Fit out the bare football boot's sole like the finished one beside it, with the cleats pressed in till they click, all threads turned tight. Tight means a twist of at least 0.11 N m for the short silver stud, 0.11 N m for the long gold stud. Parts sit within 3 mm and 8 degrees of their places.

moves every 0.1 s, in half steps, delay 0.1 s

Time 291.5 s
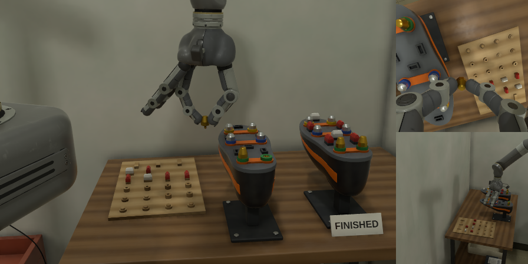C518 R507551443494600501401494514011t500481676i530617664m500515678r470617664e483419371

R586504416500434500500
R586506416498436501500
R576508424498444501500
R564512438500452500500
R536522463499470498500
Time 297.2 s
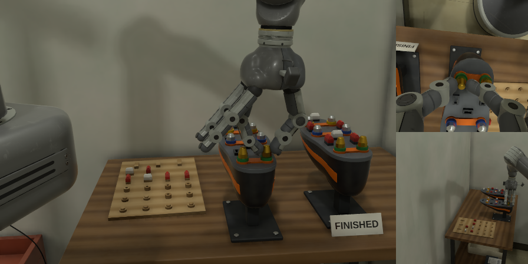C518 R530560421494600499401494491012t500480676i530617664m500516678r470617664e449443417

Rt500496500m500504500
Rt500497500
Ri500503497m500502500r500503497
R500498500500494500500i500505496r500505496
R500496500500468500500
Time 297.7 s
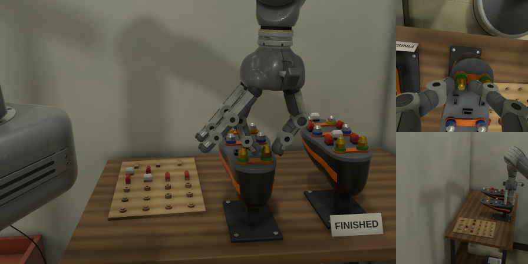C518 R530560420494600498401493485020t500476676i530618663m500520678r470618663e449443417

R500494500500438500500
R500496500500412500500i500504496r500504496
R500498500501394502500i500503497r500503497
R500500500501386502500i500504496r500504497
R500500500500386500500
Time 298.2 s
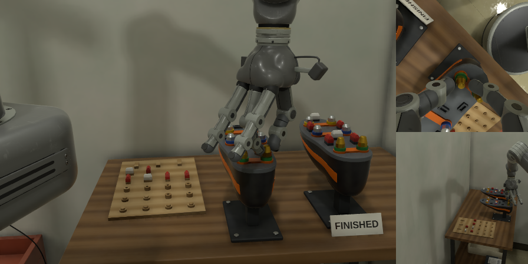C518 R530560420497600494453493412021t500476676i530620661m500520678r470622660e454434409

R499500498500388500500i500503497
R500498500500388500500i500503497
R500498500500386500500
R500500500500386500500i500503497
R500500500500388500500i500503497
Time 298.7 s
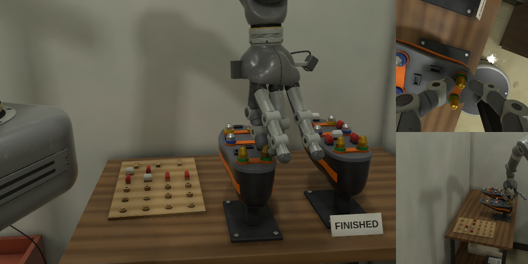C518 R530560420503600494548493412021t500476676i530618663m500520678r470624657e459425398

R500498500501388502500i500503497
R499500498501388502500i500504497
R499500498500388500500
R500500500500390500500
R500500500501392502500i500505496
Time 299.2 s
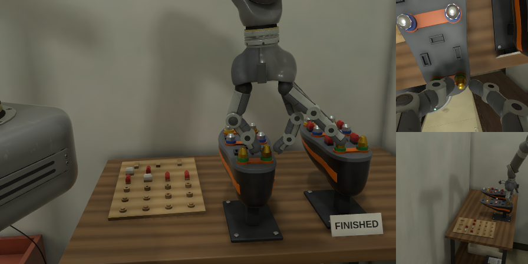C518 R530560420507600500599493511021t500476676i530620661m500520678r470624657e467419386

R500500500501394502500i500505496
R500498500500396500500i500504496
R500500500500398500500
R500500500501398502500i500503497
R502500499501396502500
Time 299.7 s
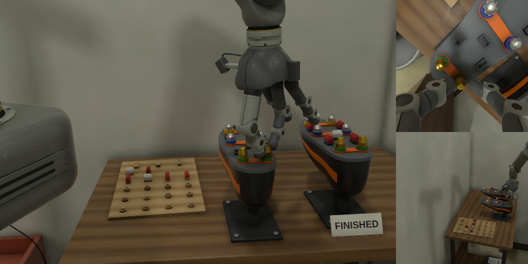C518 R530560421503600505544494590021t500476676i530622660m500520678r470624657e476417376

R502498499500396500500
R500500500500398500500
R500500500500398500500
R500500500501396502500
R499500498501394502500
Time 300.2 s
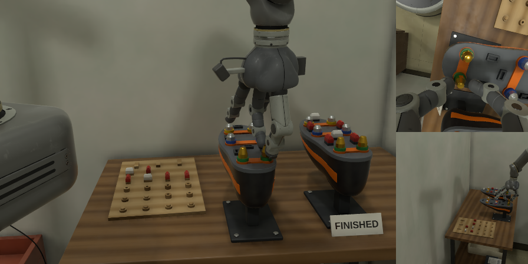C518 R530560421497600506457494590021t500476676i530622659m500520678r470624657e485419368

R500500500500394500500
R500500500500394500500
R498502501500392500500
R500502500500390500500
R500502500500390500500t500505500i500502498m500496500
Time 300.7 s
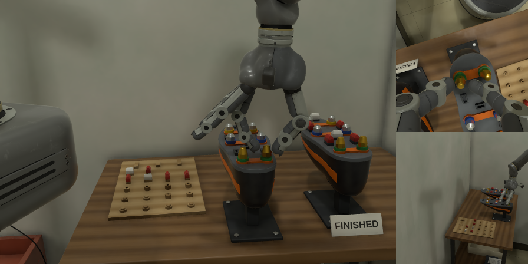C518 R530560420494600500400494497020t500476676i530623659m500520678r470624657e493422362

R500504500500406500500t500506500m500495500
R500504500500428500500m500495500
R500502500500460500500t500506500m500495500
Rt500500499m500495500
Rt500503499m500497499r500499501
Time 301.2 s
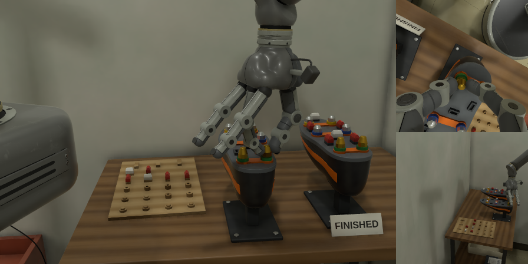C518 R530560420494600497411494454011t500481676i530622660m500515679r470624657e496424360

Rt500504498i500499500m500496497r500494505
R500502500500506500500i500498502m500497498r500493506
R500502500500530500500i500498502r500492506
R498500501500558500500m500496499r500493506
R498500501500586500500i500499500r500494505
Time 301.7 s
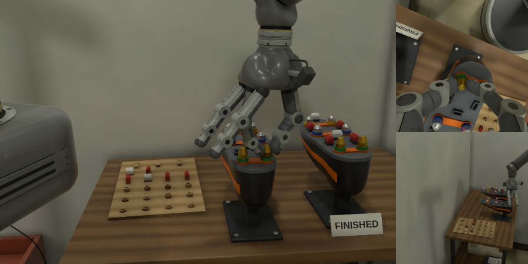C518 R530560421494600499401494484010t500481676i530618663m500515678r470616665e495424361

R500500500500606500500
R499500498500610500500i500498501r500501499
R499500498500608500500i500494504
R497500499500608500500
R498500501500608500500r500499501
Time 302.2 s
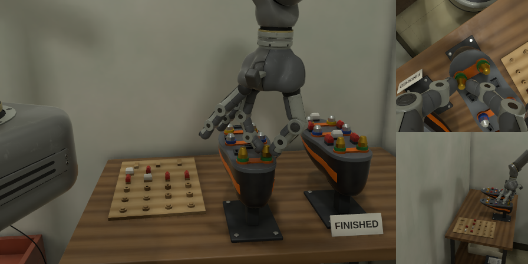C518 R530560421496600504429494571010t500481676i530612667m500515678r470615665e488420366

R498500501500608500500
R498500501500608500500
R498500501500606500500r500502498
R498500501500604500500
R498500501500604500500
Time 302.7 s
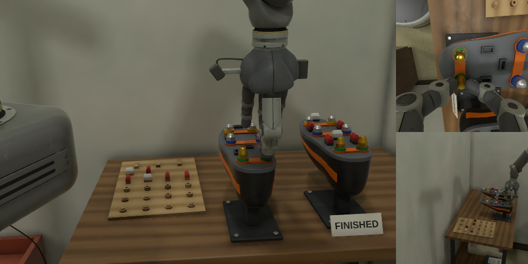C518 R530560420502600506534494594010t500481676i530611668m500515678r470616665e480418373

R498500501500604500500r500498501
R499500503500604500500r500495503
R499502503500606500500
R499502503499606498500
R499500503499606498500
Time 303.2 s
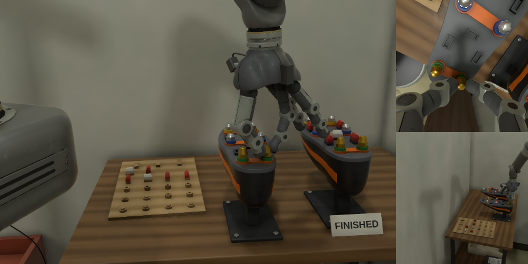C518 R530561420506600501598494520010t500481676i530611668m500515678r470611667e471418383

R501500502499608498500
R501502502500610500500
R501502502500612500500
R500500500499614498500
R500500500499614498500
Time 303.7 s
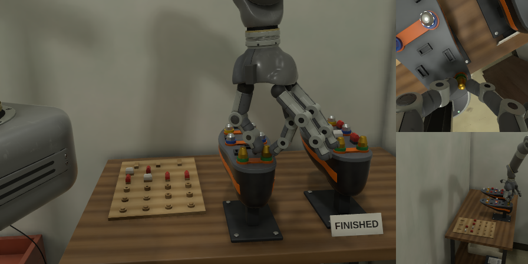C518 R530560420505600496572494431010t500482676i530611668m500515678r470611667e462423394

R500502500500614500500
R500502500500614500500
R500500500500612500500
R500502500500612500500
R500502500498612501500
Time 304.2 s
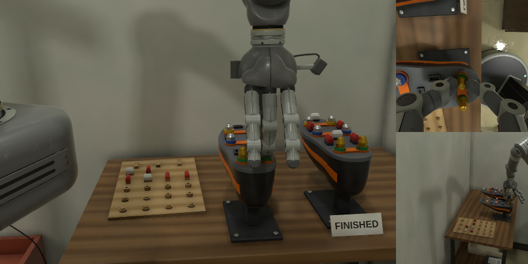C518 R530561420498600494462494408010t500482676i530611668m500515678r470611667e455431406

R500500500498614501500
R500502500500614500500
R499502498500608500500
R499500498500592500500
R500500500500568500500
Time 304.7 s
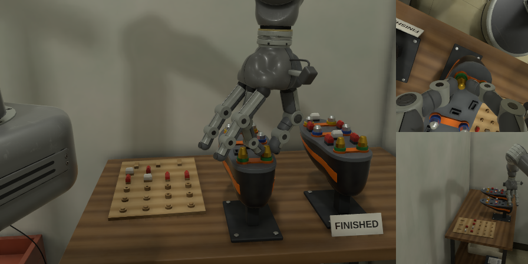C518 R530561420494600498404494475010t500482676i530611668m500515678r470611667e450441415

R500500500500536500500
hold
hold
Rt500502500m500497499
Rt500501500m500499500
Rt500499500m500501500
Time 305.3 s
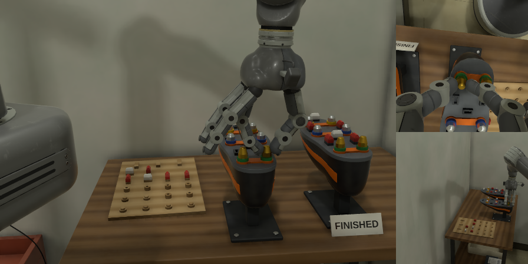C518 R530560421494600499401494490011t500481676i530611668m500516678r470611667e449443417

Rt500498500m500502500
Rt500496500m500504500
Rt500496500m500504500
R499500498i500501499m500504500r500501499
Ri500507495r500507495
R500498500500494500500i500510493r500509493
